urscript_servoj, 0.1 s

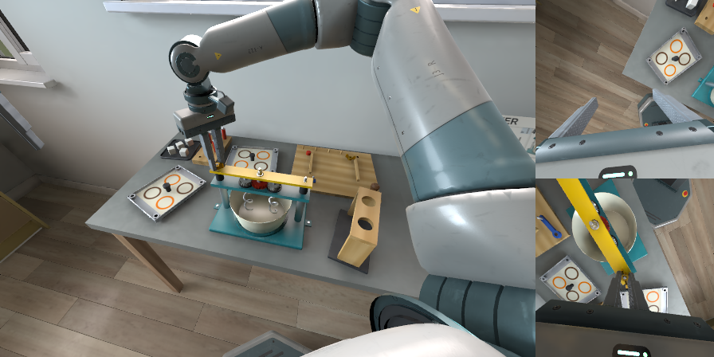R joints 119 20 -113 99 -64 75 52, 583 -58 209, 0 0 -100, -31 95 0, 16. L joints 118 44 -105 72 -72 101 -152, 679 388 312, 0 0 -100, 0 -100 0, 128. Torso joints 638. Base. Head -22 44. Camera 132 -30 566, 66 -27 -70, -37 -93 0
servoj([2.0786, 0.3481, -1.9722, 1.7248, -1.1212, 1.3102, 0.9084]) # right
rq_move(224) # right
servoj([2.0592, 0.7603, -1.8300, 1.2597, -1.2647, 1.7558, -2.6581]) # left
rq_move(0) # left
set_torso([0.638])
set_base([0.000, 0.000, 0.0000])
set_head([-0.3838, 0.7668])

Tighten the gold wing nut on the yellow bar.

servoj([2.1401, 0.3173, -2.0642, 1.7288, -1.0650, 1.2381, 1.4708]) # right
rq_move(240) # right
set_base([0.000, 0.000, 0.0003])
set_head([-0.3813, 0.7669])
